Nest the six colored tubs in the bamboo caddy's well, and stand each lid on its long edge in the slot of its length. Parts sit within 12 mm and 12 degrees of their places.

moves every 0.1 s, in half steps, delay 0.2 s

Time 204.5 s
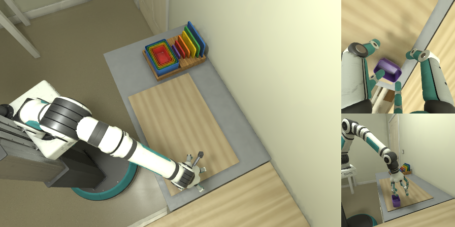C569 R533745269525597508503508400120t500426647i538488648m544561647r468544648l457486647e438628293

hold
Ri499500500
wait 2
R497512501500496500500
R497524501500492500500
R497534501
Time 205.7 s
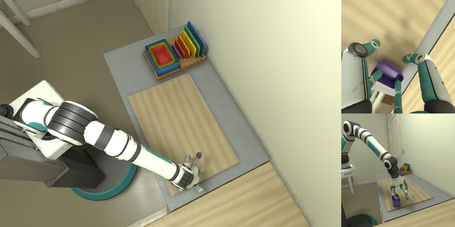C569 R532754269524597509506508400117t500426647i529491646m544561647r470541647l451484646e441632292

R498504499
hold
hold
Rr492512500l487496500
hold
hold
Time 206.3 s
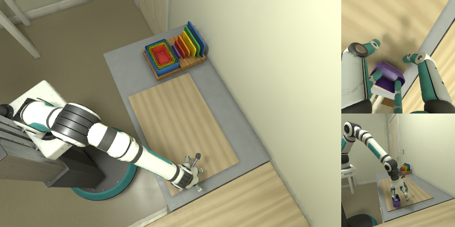C569 R532758269524597509506508400117t500426647i529491646m544561647r470541647l451484646e442634292

Rr496507499l492497500
Rr496511499l489493500
Rr495514498l488490499
Rr496517498l487487498
Rr499520497l488484497
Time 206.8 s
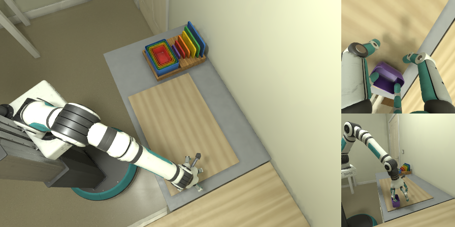C569 R532757269524597509506508400125t500426647i529491646m544561647r461549647l440483647e442634292

hold
hold
R497490501
R497478503
R496462518
R493452538
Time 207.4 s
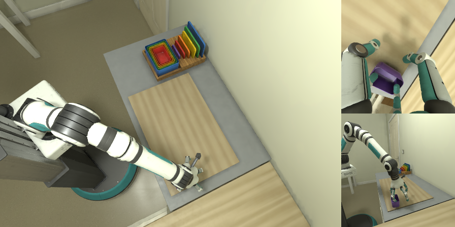C569 R532757269524597509506508400127t500426647i529491646m544561647r458551646l437483647e442634292

R486454571500498500500
R482460602503498499500
R479468622
R476472629503498499500
R478476632503498499500
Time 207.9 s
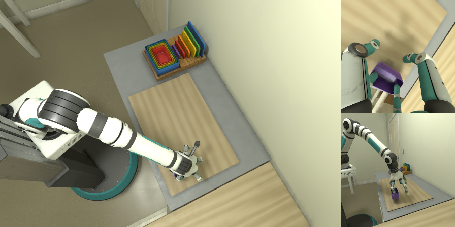C569 R530747283525596510507508401127t500426647i529491646m544561647r458551646l436483647e436625299

R478478632503498497500
R476480631503496497500
R476480631505496498500
R476480631505498498500
R476480629505498498500
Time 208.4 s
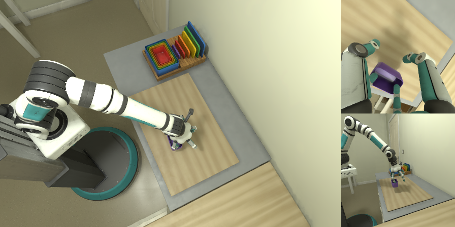C569 R524741318527596512509510401127t500426647i529491646m544561647r458551646l436483647e428616314

R476480629505496498500
R478480630505496498500
R478482632505496498500
R478480632
R476480629505498498500
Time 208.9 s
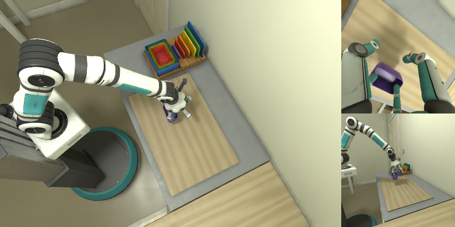C569 R518736353528595516511513402127t500426647i529491646m544561647r458551646l436483647e423613326

R476480629505498498500
R476480629505496498500
R478480630505496498500
R479480628505496498500
R478480630505496498500
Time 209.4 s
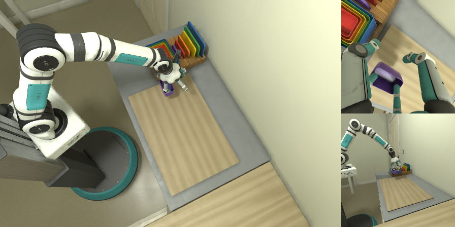C569 R512731389530593519514516402127t500426647i529491646m544561647r458551646l436483647e419614338

R476482629505498498500
R477486627505498498500
R478492624504498499500
R482500614504498499500
R484512588
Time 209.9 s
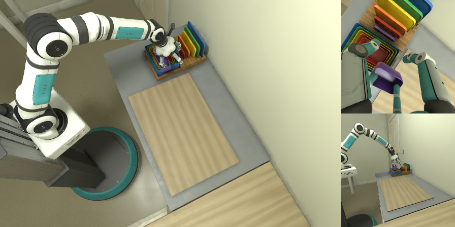C569 R506727424532592523517519403127t500426647i529491646m544561647r458551646l436483647e419619352

R489522557
R495522528
R499518508
R501510498
hold
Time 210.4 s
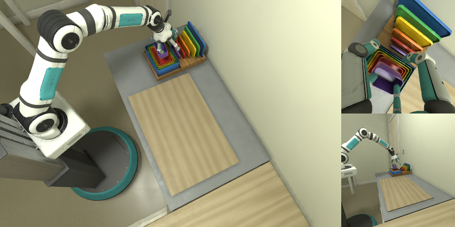C569 R503731445532592525517520404127t500426647i529491646m544561647r458551646l436483647e421627363

hold
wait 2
R499498496
R502498494
R503498492
hold
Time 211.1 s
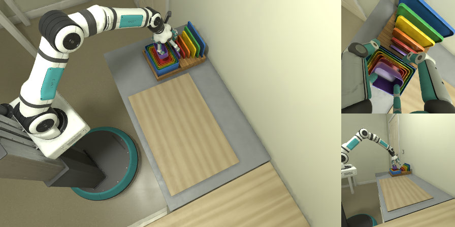C569 R503733445532592525518520404127t500426647i529491646m544561647r458551646l436483647e421627363

hold
hold
R501504498502498501500
R504510499
R503512499502498501500
R501512496
